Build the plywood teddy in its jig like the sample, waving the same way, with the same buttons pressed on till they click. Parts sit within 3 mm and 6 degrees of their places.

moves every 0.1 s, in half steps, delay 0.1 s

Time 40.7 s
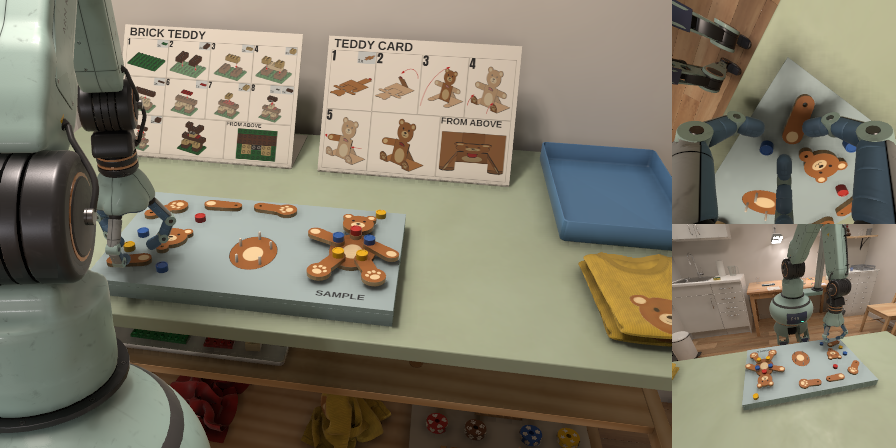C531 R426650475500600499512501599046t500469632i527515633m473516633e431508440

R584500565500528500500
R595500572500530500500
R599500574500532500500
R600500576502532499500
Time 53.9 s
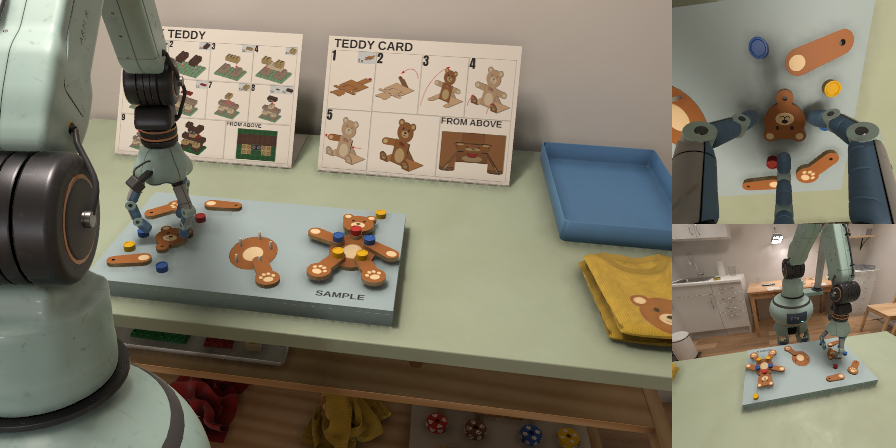C531 R434648496500600499429501571064t500460646i534520647m466520646e435514446

hold
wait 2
R499512498
R499522498
R497524499
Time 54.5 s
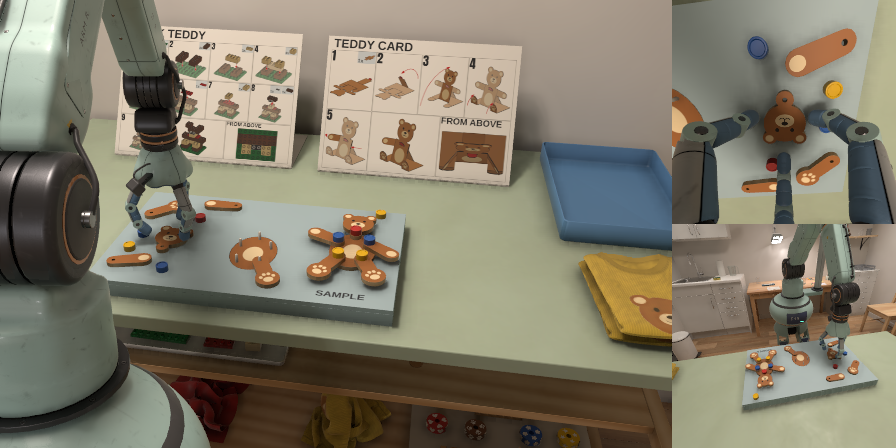C531 R434651495500600499429501571064t500460646i534520647m466520646e435516447

R499522498
R500514500
R500508500
R500504500
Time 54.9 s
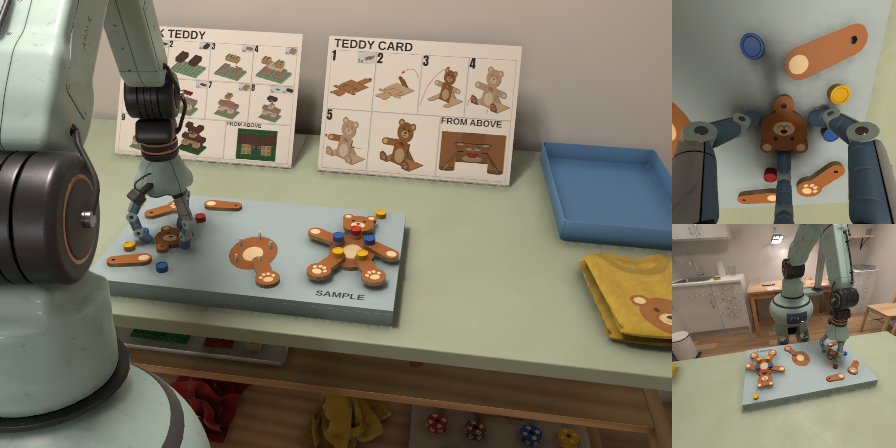C531 R434654495500600499429501571064t500460646i534519647m466520646e435518449

hold
Ri500501500m499501501
hold
Rt500505500i496498500m504498501
hold
Ri496498500
Rt500505500i496498500m504498500
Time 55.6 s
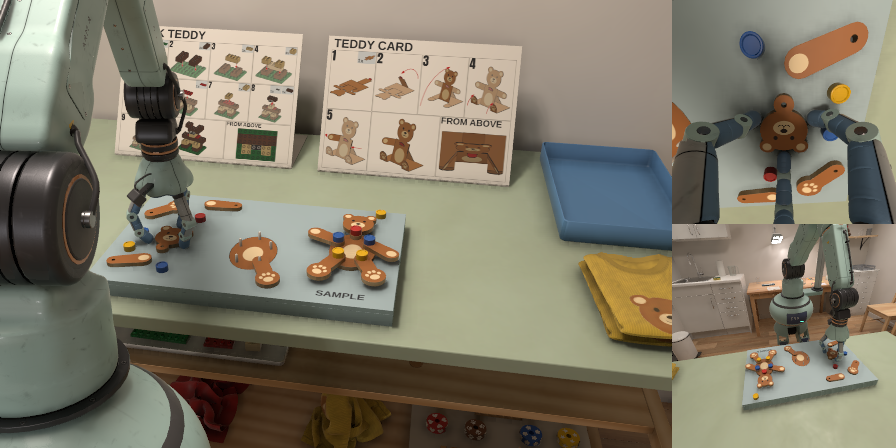C531 R434654496500600500430500571058t500464646i532518646m467519647e435517449

Ri496498500m505497500
Rt500501500i496498500
Rt500498500i501500500
Rt500502500i498499500m502499500
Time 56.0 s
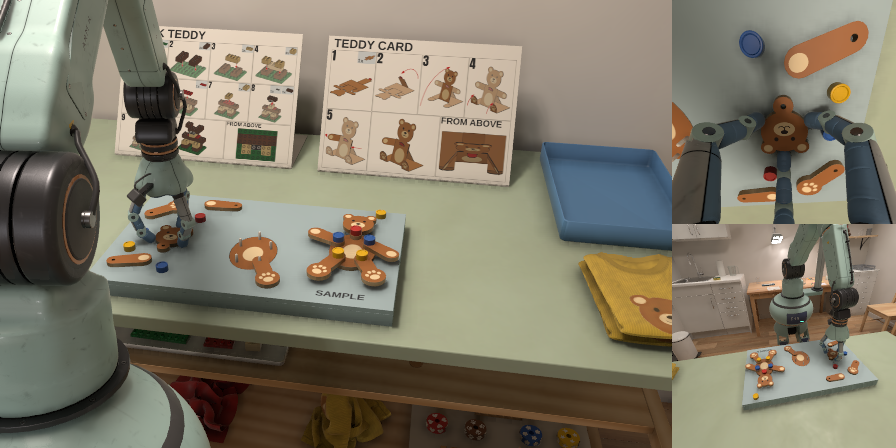C531 R434653496500600500430500571054t500466647i530517647m469518647e435517449

Rt500504499i496497499m504498499
hold
hold
R501496497
R502484499
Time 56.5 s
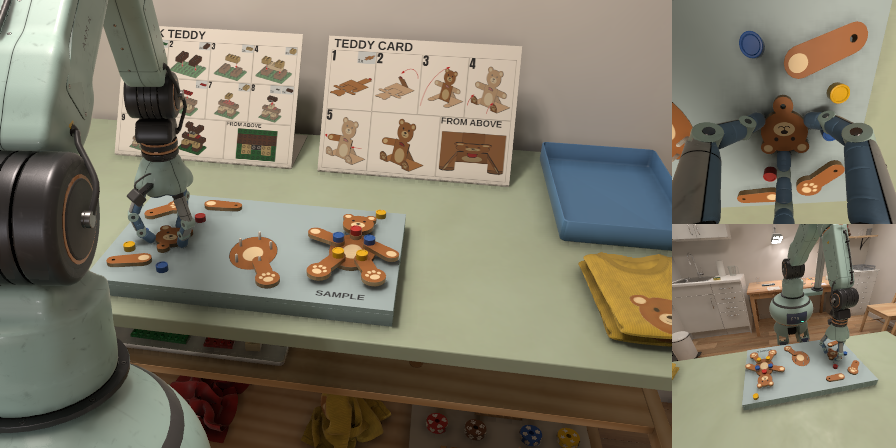C531 R434653495500600499430501571052t500467646i529517647m470517646e435517449

R509466504500500500500i496498499
R523456507
R546470513500496500500
R566488522500494500500
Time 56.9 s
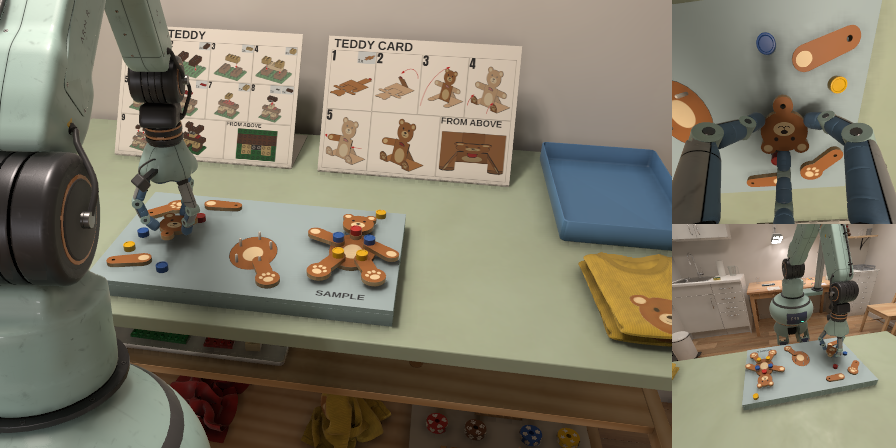C531 R440646497500600500429500570052t500467646i529517647m470517646e437513445

R584500527500494500500
R593500531500494500500
R595500530500494500500
R592500529500494500500
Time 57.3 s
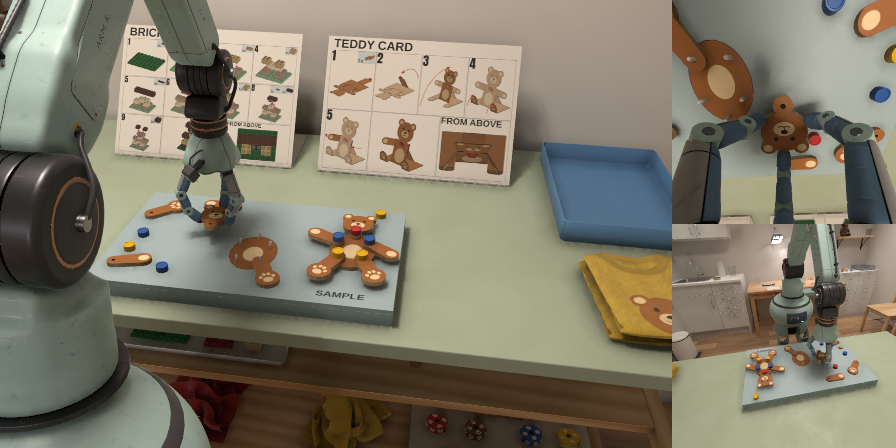C531 R459646503500600499426500567052t500467646i529517647m470517646e447517448

R580500525500494500500
R565500520501494497500
R544502513
R524504508
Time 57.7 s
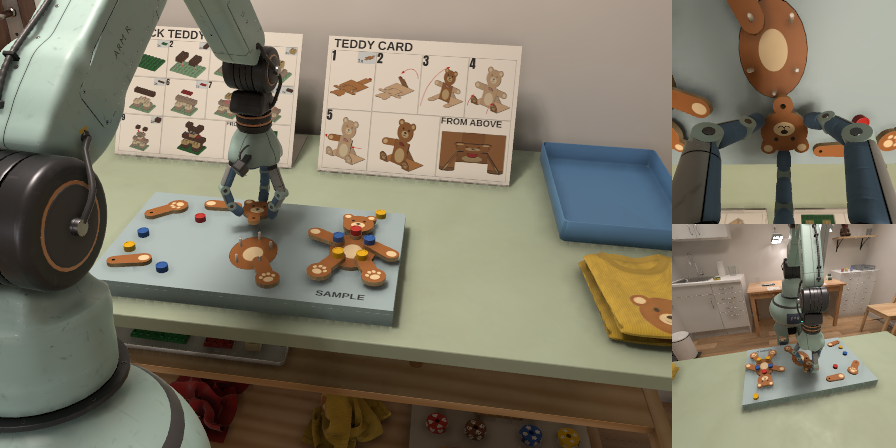C531 R474646507500600499423501564052t500467646i529517647m470517646e454522449

R512510504
R504514502
hold
R497502499
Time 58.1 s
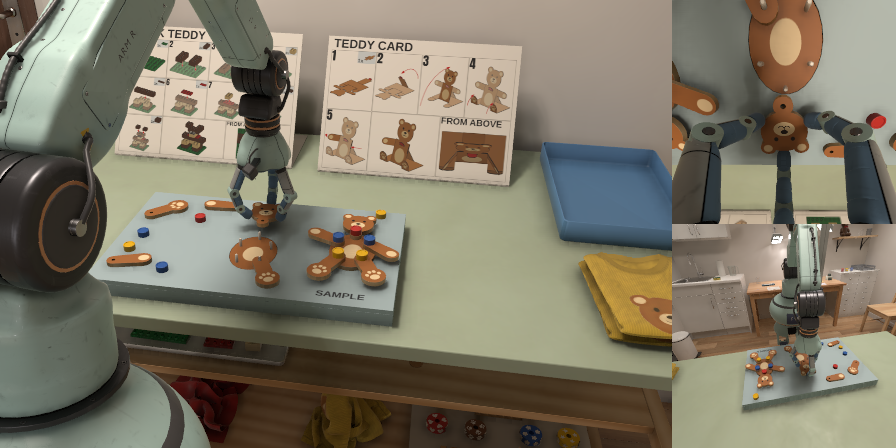C531 R475648508501600499423501564052t500467646i529517647m470517646e455524450

hold
R500500500
hold
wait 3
R496502486500504500500
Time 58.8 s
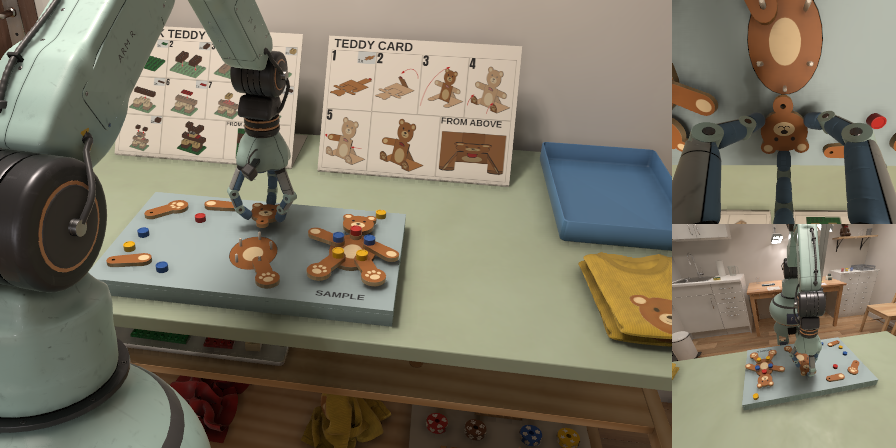C531 R475648508501600499423501564052t500467646i529517647m470517646e455524450

R494504475500506500500
R498504482501506502500
R500506493
R500508500
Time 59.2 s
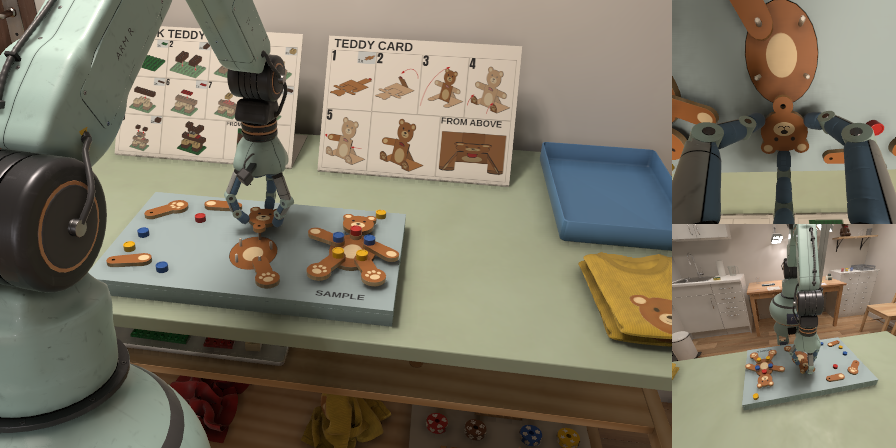C531 R474649504500600500426500567052t500467646i529517647m470517646e455522449

R500512500
R500514500m504499499
R500516500
R500514500
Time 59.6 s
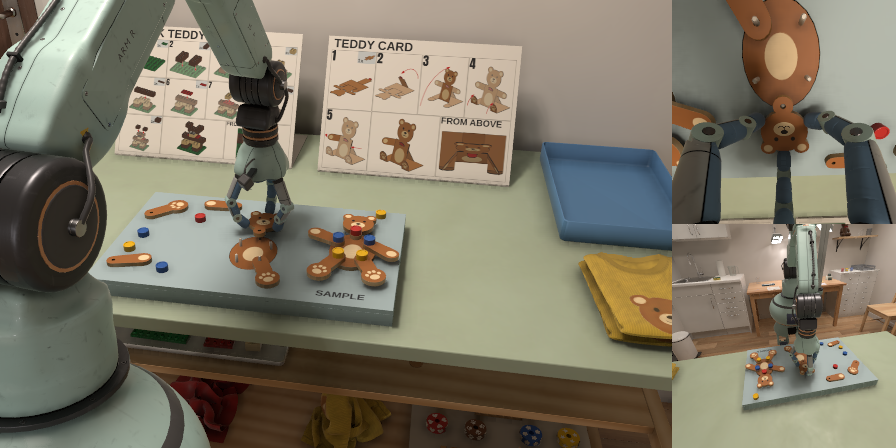C531 R474652504500600500426500567052t500467646i529517647m470518646e455524450

R500510500
R500506500
R500504500
hold
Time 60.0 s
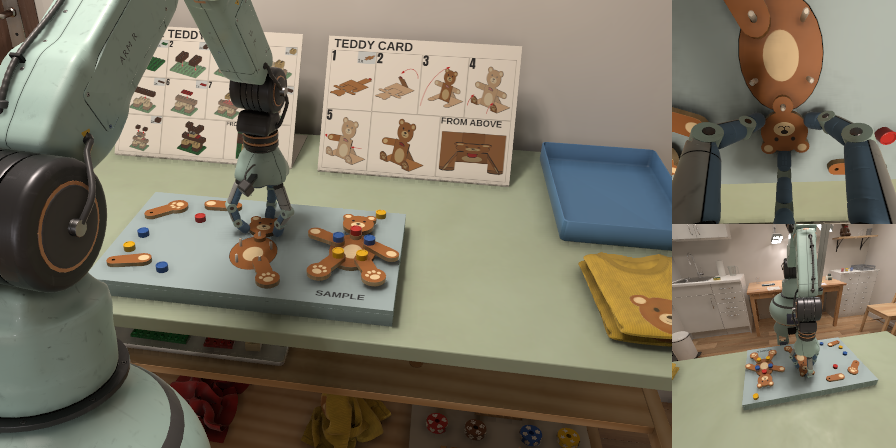C531 R474654504500600500426500567052t500467646i529517647m470518646e456525451

R500502500
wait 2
Rt500501500i498499500m502499500
Rt500499500i499500500m501500500
Rt500498500i502501500m498501500
Rt500496500i504502500m496502500
Rt500496500i504503500m495503500
Ri504502500
Rt500498500i503502500
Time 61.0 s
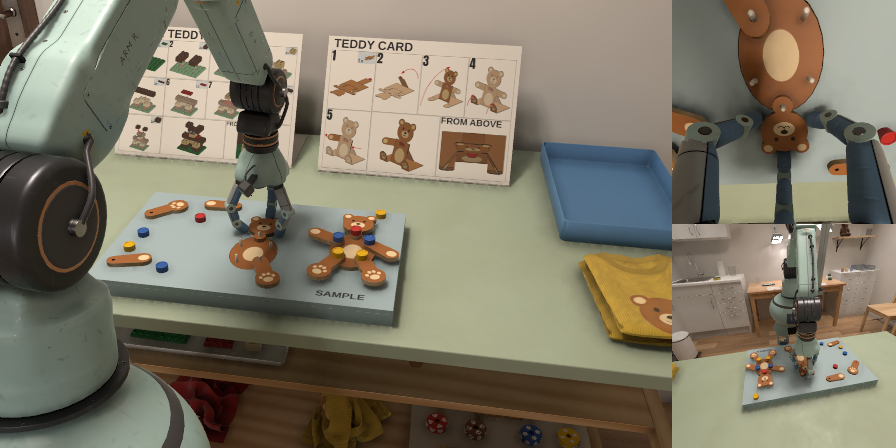C531 R474654504500600500426500567061t500462646i533519646m467520646e456525451

Ri503502500m497502500
R500494500
R500478500i502501500
R500460500t500499500m500500501
R500444500i500499500
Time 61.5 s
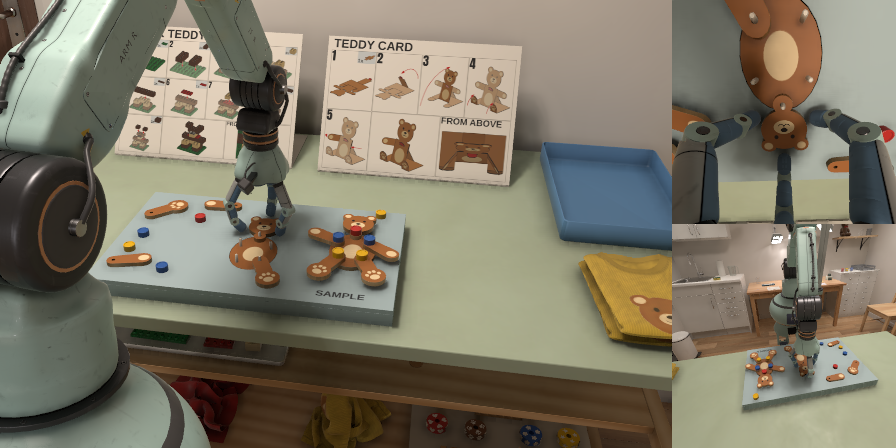C531 R474651504500600500426500567065t500461646i535521646m464521646e455522449

R500452500m501499500
R500478500m501499500
hold
hold
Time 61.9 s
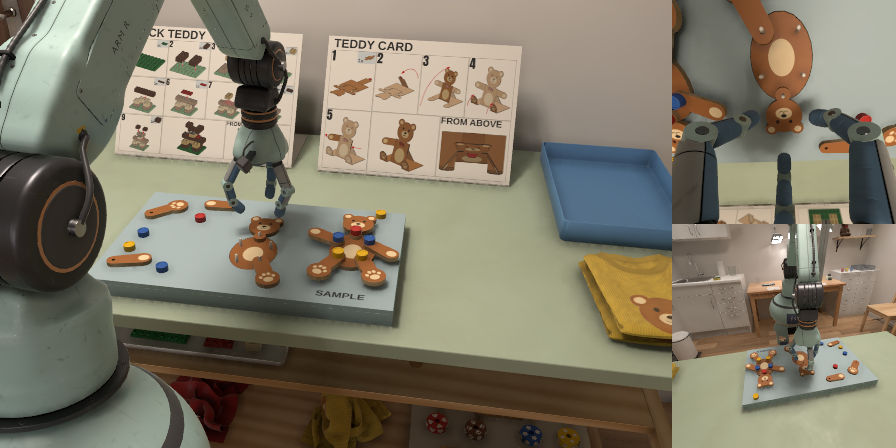C531 R474643504500600500426500567065t500461646i535520646m465520647e454518447

hold
Rt500497501i501501501m498501501
Rt500487503i510506503m490506503
Rt500474503i523514503m477513503
Rt500468501i531518500m470517500
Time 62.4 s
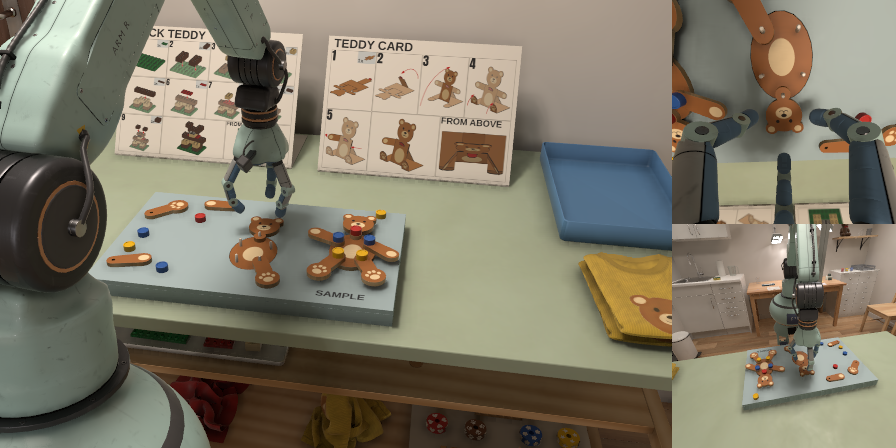C531 R474643505500600500426500567077t500453649i540523649m460523649e454518447

Rt500472498i527516497m473515497
hold
Rt500489497
Ri502501499
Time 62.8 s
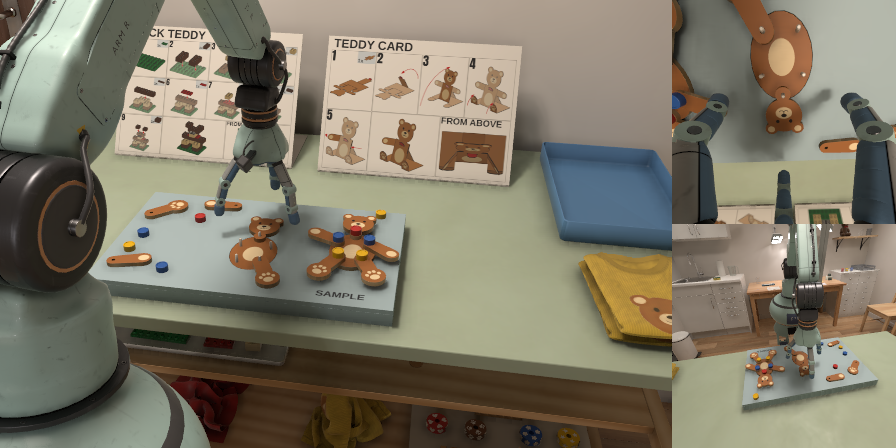C531 R474643505500600500426500567142t500421648i570540647m430540647e454518447

Rt500498499
hold
R496500498t500514500i490494500m510495500
R487500494500504500500t500513500
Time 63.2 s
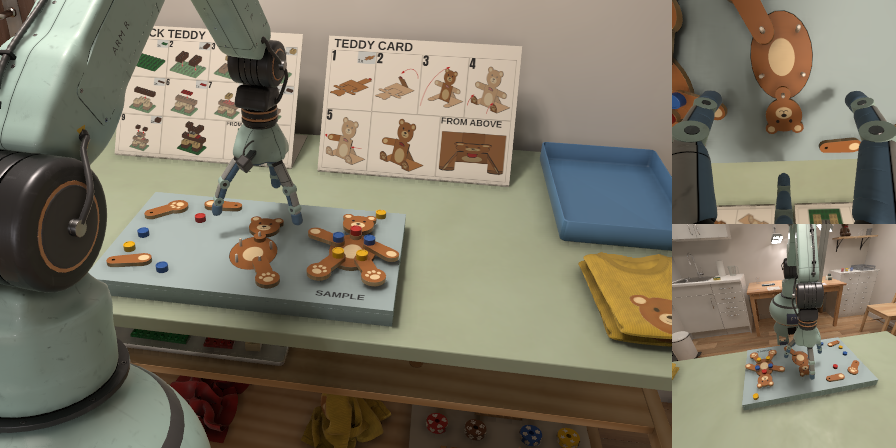C531 R474643504500600500426500567142t500418647i570541647m429540647e454518447

R470500486500510500500t500511500i490494500m509495500
R453502478499518498500t500507499i491495499m508495499
R437504469499524498500t500506500i490495500m509495500
R424504463500526500500t500505500i490494500m509495500
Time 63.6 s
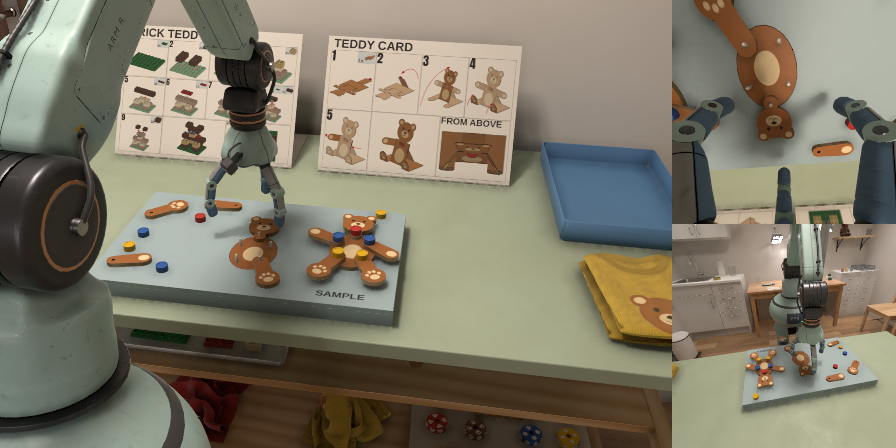C531 R466643501501600499433501574117t500433647i557533647m443533647e449515445

R419506459500528500500t500505500i490494500m510494500
R419506459498530501500t500507500i490494500m509494500
R418504460498530501500t500508500i490494500m509494500
R418504460500530500500t500508500i490494497m510494499
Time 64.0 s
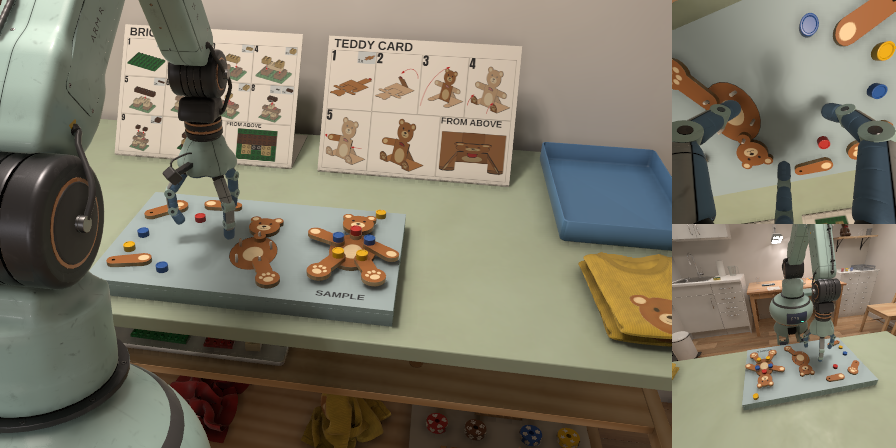C531 R449644492501600499450501587094t500441647i545526647m454527647e441510442

R419506459501530502500t500508500i490494493m510495496
R419506459499530503500t500508500i490494490m511494492
R428504465498526501500t500508500i490494489m512493487
R440502472500522500500t500512494i496498494
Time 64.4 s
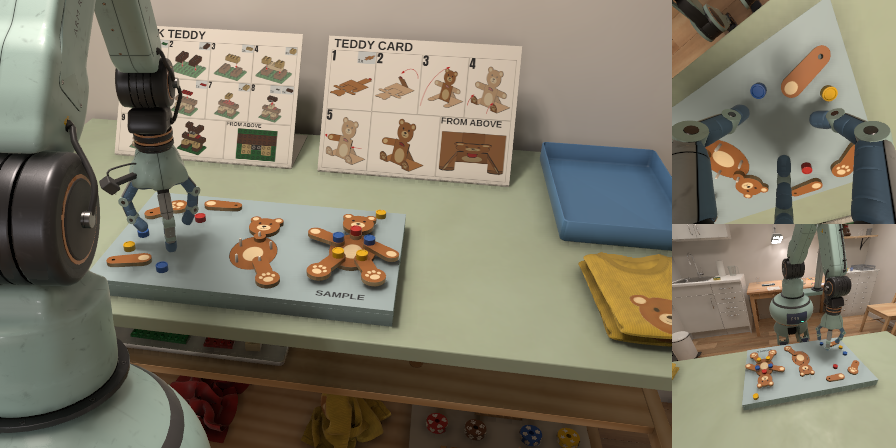C531 R431645484500600500471500596067t500451647i532518639m467519642e432507440

R454504477500518500500t500512491i497498495m503498494
R471510485498512501500t500512489i499499498m501500498
R486518492t500509494i498499498m501499498
R494526499t500502502i497498499m503498498
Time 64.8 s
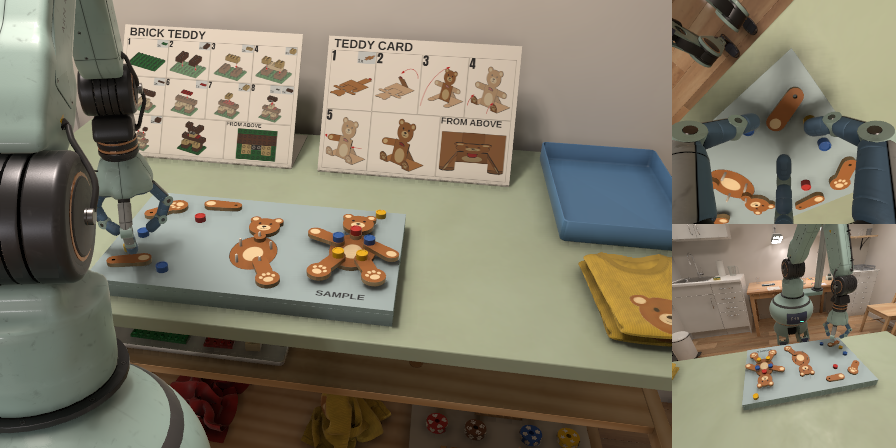C531 R422647479500600499482501598049t500466637i527516633m473516633e428508440

R498524501t500499501i499500500m501500500
R500518500t500501496m500501501
R500510500t500501497i499499500m501500500
Ri498499499m502499499
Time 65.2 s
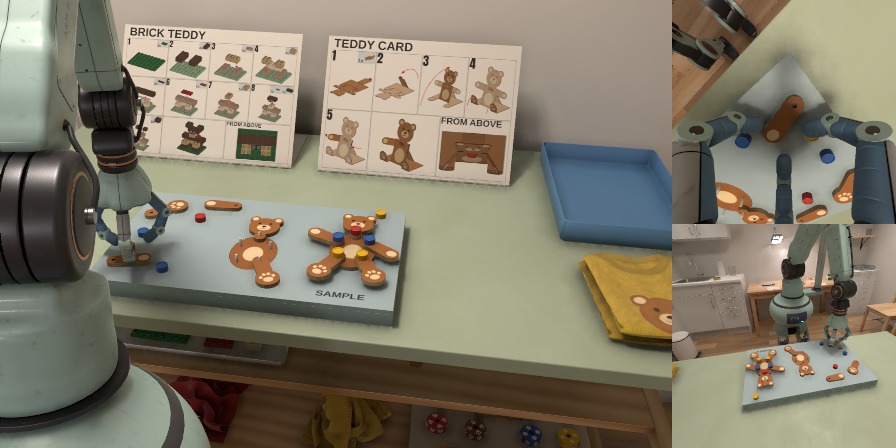C531 R422651479500600499482501598046t500468635i526515632m474515633e428510443

Rt500501498i501500500m499500500
hold
Ri502501501
R500506500
R500516500
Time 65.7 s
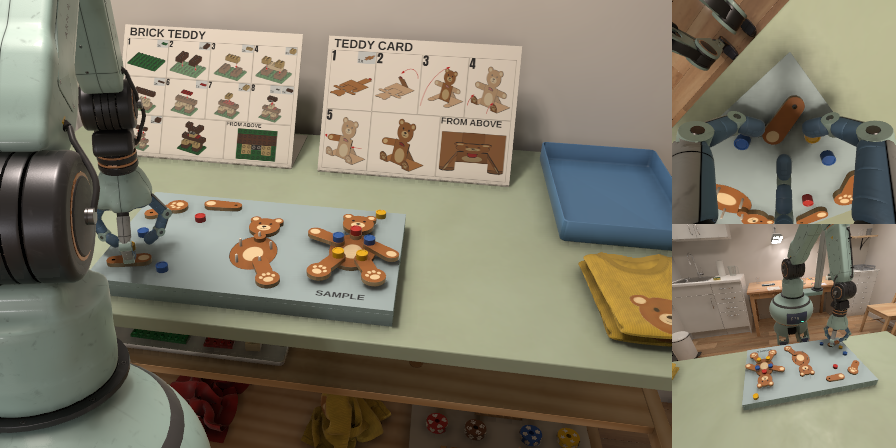C531 R422652479500600499482501598046t500469633i527515633m473515632e428511443

R500522500500498500500
R500522500
R500518500
R500512500
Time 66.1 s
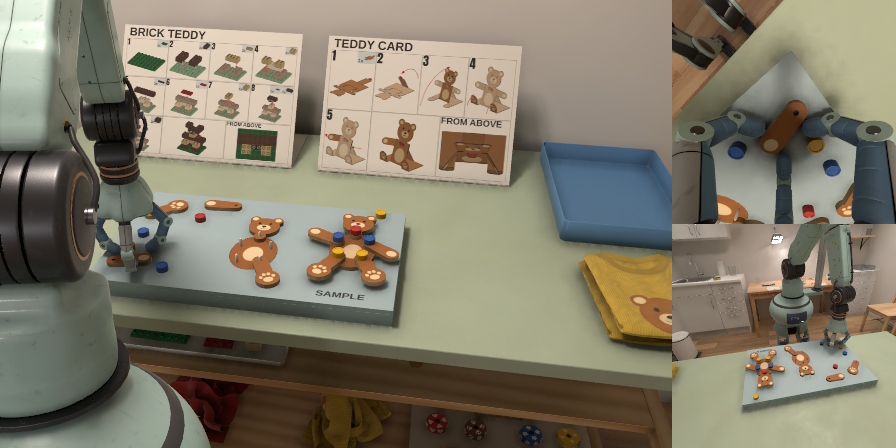C531 R422657479500600499481501598046t500469633i527515633m473515632e428514446

R500506500
hold
R500502500i500501500
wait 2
Rt500504500i496498500m504498500
hold
Rt500503500
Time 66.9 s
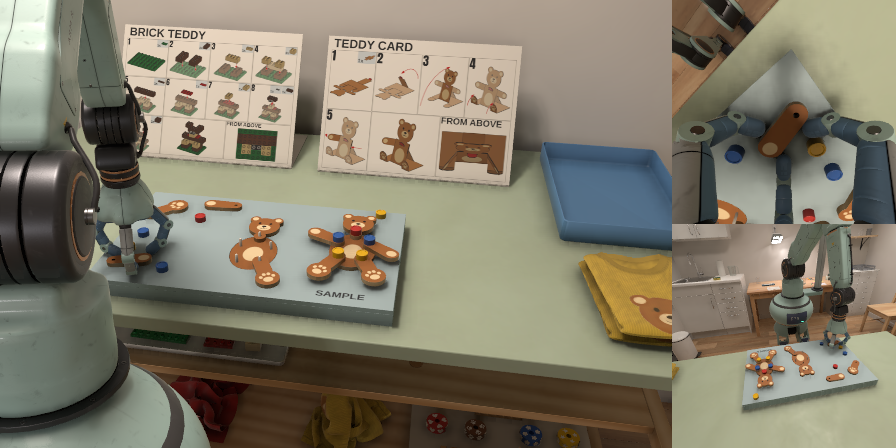C531 R422657479500600499481501598043t500471633i525514632m475514632e427515446

Rt500505500i496498501m504498501
Ri496498501m504498501
Rt500499500
Rt500500499i499499499m501499499
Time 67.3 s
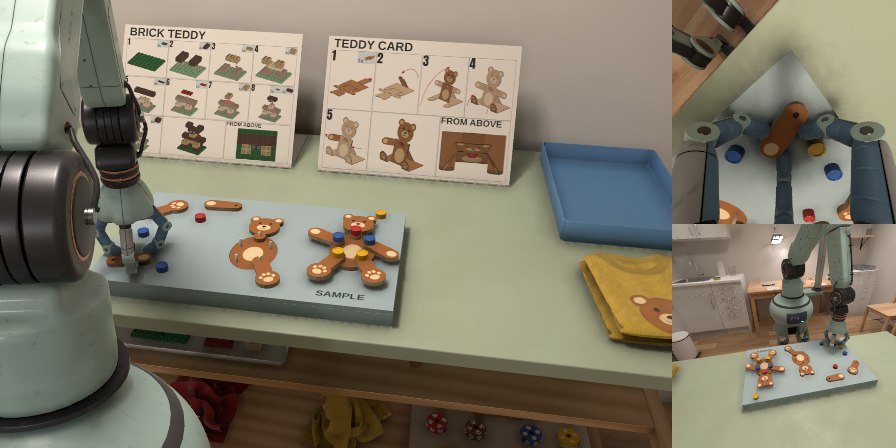C531 R422657479500600499481501598035t500474633i521513633m478513633e427514446

Rt500501498i499499498m502498498
Rt500504499i499499499
hold
hold
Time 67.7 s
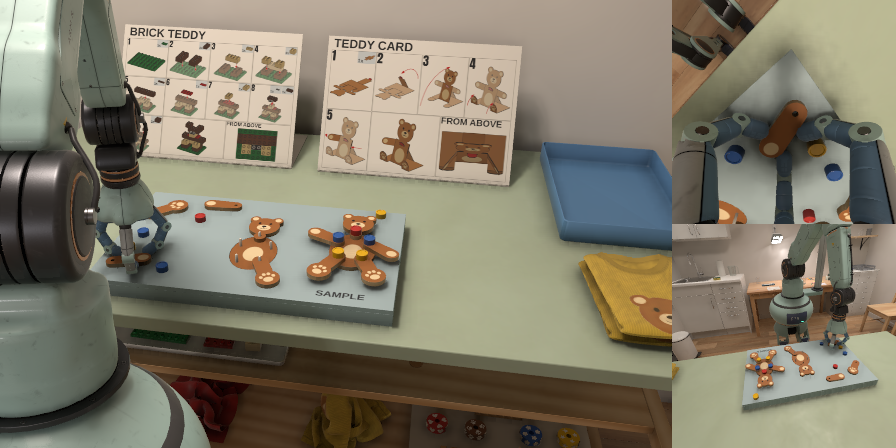C531 R422657479500600499481501598034t500474632i520512632m479513632e427515446

R500492500m502497499
R501482502i499498499
R504466502500490500500
R509458504500478500500
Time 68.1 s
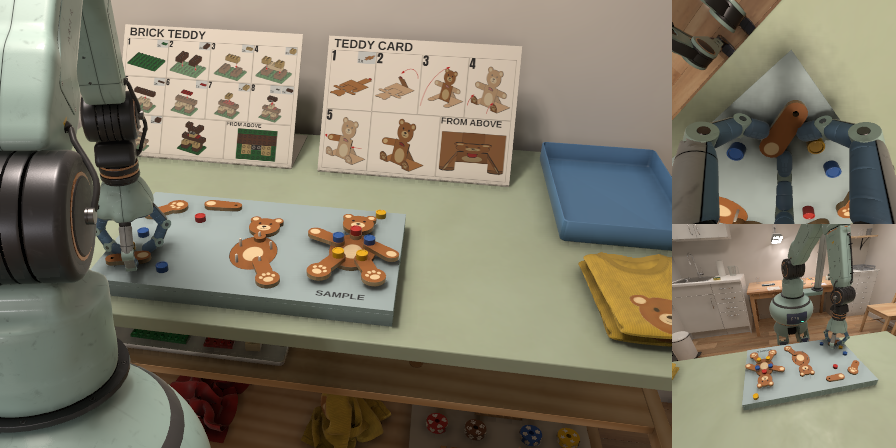C531 R422655479500600499480501598033t500474633i520512632m479513632e428512444

R520470509500458500500
R530490514500438500500
R538500519500424500500
R541500519500414500500
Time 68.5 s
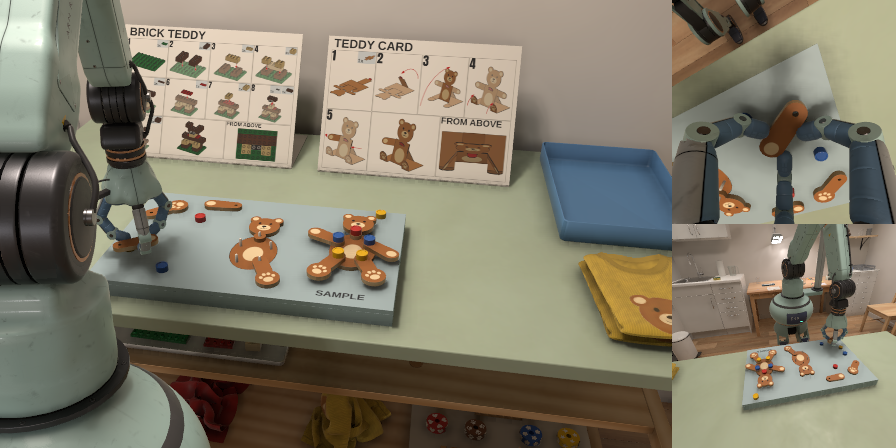C531 R427650482500600499445501584033t500474633i520512632m479513632e431510442

R542500521500408500500
R543500520500406500500i500499500
R544500522500404500500
R543500520500406500500
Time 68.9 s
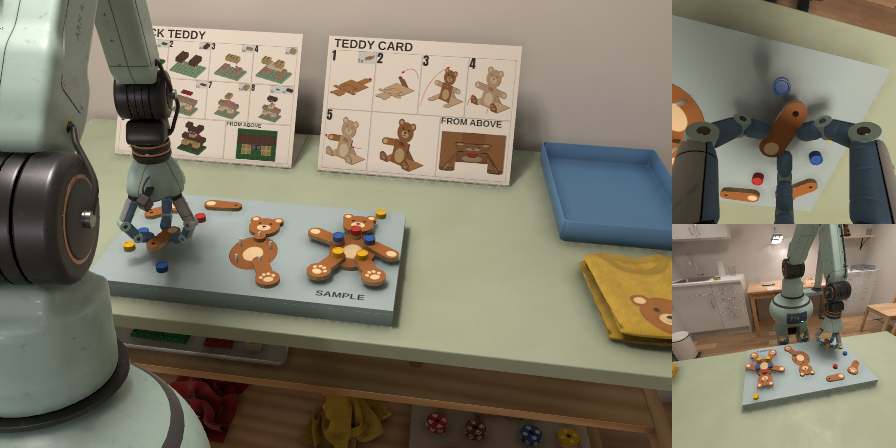C531 R436650486500600499404501530033t500474633i520512632m479513632e436511444

R542500521500408500500
R542500521500408500500
R542500521502408499500
R542500518502410499500
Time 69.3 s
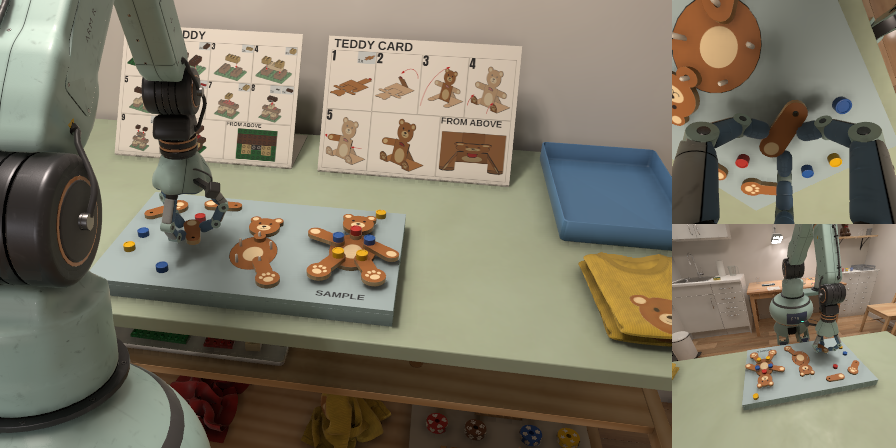C531 R446650491500600500408500461034t500474633i520512632m479513632e441513445

R536500515500422500500
R529500512500438500500
R518502510502458499500
R510504505500474500500
